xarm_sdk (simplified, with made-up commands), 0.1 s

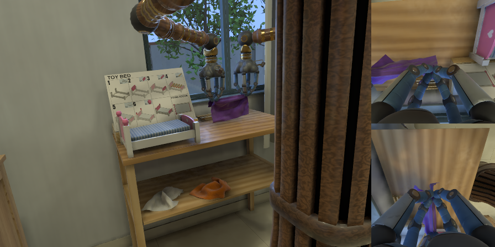R 715 -296 919, 0 1 -100, -69 72 0, 2, tips 0 -10 178, 11 2 178, 0 12 179, -16 1 178. L 720 -93 918, 0 0 -100, -65 76 0, 6, tips 0 12 179, 15 0 181, 2 -14 178, -8 0 177. Base. Camera -446 514 1144, 90 -34 -26, -37 -92 -8
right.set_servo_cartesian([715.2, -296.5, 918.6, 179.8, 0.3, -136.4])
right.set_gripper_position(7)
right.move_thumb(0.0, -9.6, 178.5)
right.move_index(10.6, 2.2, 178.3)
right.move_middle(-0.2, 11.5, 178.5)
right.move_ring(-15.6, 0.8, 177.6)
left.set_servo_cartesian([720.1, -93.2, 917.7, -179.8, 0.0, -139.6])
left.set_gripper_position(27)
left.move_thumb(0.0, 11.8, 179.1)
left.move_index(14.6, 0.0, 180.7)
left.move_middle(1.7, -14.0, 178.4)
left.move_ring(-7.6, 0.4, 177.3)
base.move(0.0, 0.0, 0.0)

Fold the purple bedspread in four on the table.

right.set_servo_cartesian([717.2, -297.3, 917.5, 179.9, 0.2, -136.5])
right.set_gripper_position(0)
right.move_thumb(0.0, 10.5, 165.3)
right.move_index(-17.5, 0.4, 157.8)
right.move_middle(-0.2, -18.1, 157.7)
right.move_ring(11.0, -0.1, 159.9)
left.set_servo_cartesian([722.8, -91.8, 916.7, -180.0, 0.1, -139.5])
left.set_gripper_position(0)
left.move_thumb(0.0, -9.2, 165.6)
left.move_index(-19.5, 0.5, 157.9)
left.move_middle(0.5, 13.8, 159.7)
left.move_ring(18.5, 0.4, 158.7)
base.move(0.1, 0.0, 0.0)
